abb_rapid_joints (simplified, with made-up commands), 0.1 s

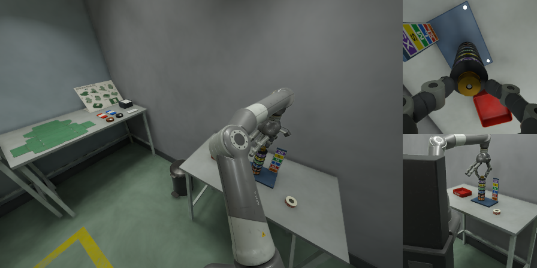R joints -24 53 -79 73 14 115 155, 653 -164 1030, -2 3 -100, -50 86 3, 40, tips 0 -33 175, 30 124 157, 0 31 178, -30 124 157. Torso joints 658. Base. Camera 28 161 1544, 82 4 -57, 4 -100 0
MoveAbsJ [-23.5,53.2,-79.2,72.8,14.3,115.0,155.3], v10, fine, tool0;
g_MoveTo 40.4;
Set_thumb [0.0,-32.9,175.3];
Set_index [30.3,124.1,156.9];
Set_middle [0.0,30.8,177.8];
Set_ring [-30.3,124.1,156.9];
Set_torso [657.7];
Set_base [0.0,0.0,0.0];

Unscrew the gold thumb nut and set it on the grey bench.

MoveAbsJ [-24.2,56.1,-83.5,73.2,16.8,118.1,162.7], v200, fine, tool0;
g_MoveTo 29.1;
Set_thumb [0.0,-23.9,175.3];
Set_index [30.3,124.1,156.8];
Set_middle [0.0,26.8,177.8];
Set_ring [-30.3,124.1,156.8];
